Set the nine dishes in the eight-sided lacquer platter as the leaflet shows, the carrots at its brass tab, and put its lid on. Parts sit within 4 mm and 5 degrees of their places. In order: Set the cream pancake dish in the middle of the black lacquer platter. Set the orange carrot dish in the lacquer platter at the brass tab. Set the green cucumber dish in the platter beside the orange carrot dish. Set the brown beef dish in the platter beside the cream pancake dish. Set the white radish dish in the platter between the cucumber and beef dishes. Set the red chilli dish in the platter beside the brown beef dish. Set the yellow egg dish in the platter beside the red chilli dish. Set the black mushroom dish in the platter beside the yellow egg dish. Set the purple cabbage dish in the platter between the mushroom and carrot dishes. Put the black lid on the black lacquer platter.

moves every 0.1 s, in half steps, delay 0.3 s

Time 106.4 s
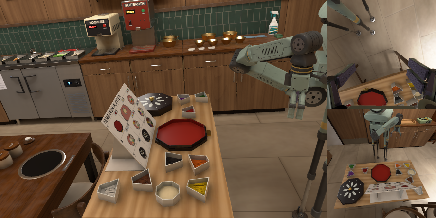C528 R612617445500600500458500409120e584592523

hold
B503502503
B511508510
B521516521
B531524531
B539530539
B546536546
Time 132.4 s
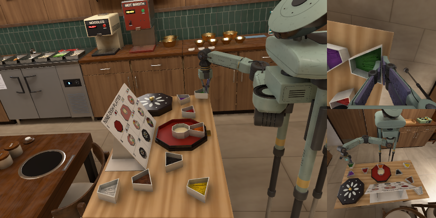C528 R555664620500600500600500509003e617616556

R466498384498474501500e539494488
R462500373498472501500e534470482
R459500368496470502500e524472485
R461500367496470500500
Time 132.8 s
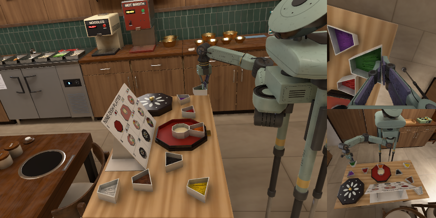C528 R550657604500600501598500520003e624614554

R459500368496470502500
R459500368496472502500
R457502364496470502500
R459506372498472501500
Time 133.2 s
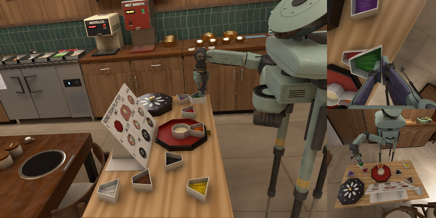C528 R542657577500600501591500541003e628609551

R465512387498476501500
R474514412496480502500
R483512443496486502500
R490508469
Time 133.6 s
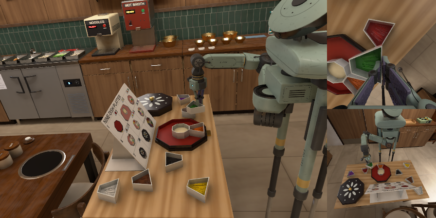C528 R533658549499600501581500559003e623608552

R496504488
hold
hold
hold
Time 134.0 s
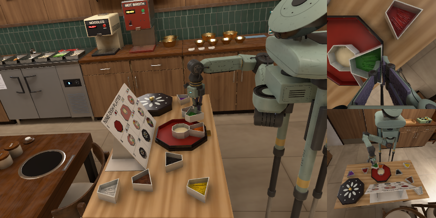C528 R531660538499600499576502565003e620608553

hold
R498510501
R496520502500498500500
R496526500
R496522497
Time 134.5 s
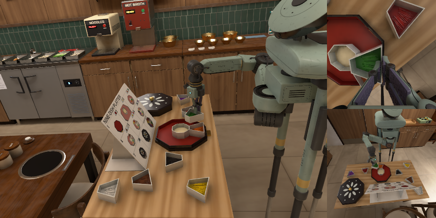C528 R530661538498600499576502565003e620609553

R497520495
R497520495
R496520497
R497520499
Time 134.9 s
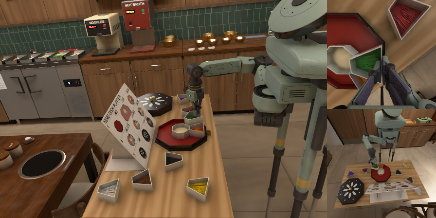C528 R530665538499600499575502566003e619610554

R500520500
R500518500
R500514500
R500508500
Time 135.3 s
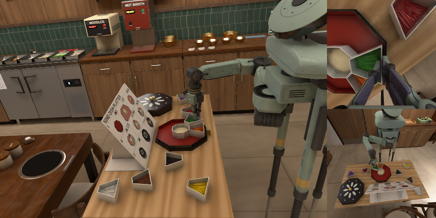C528 R529670538499600499575502566003e619613555

R500504500
hold
hold
hold
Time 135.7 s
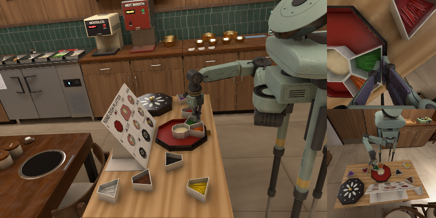C528 R529673538499600499575502566003e619614555

R500498500500500500510
R500498500500500500508
hold
hold
hold
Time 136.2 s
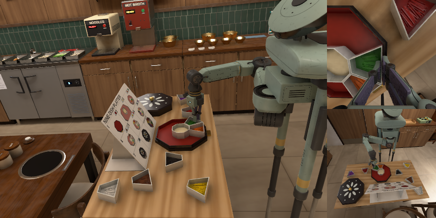C528 R529673538499600499575502566007e619614555

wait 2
R500488500
R500476500
R498460496
R493450488500502500500e489480497
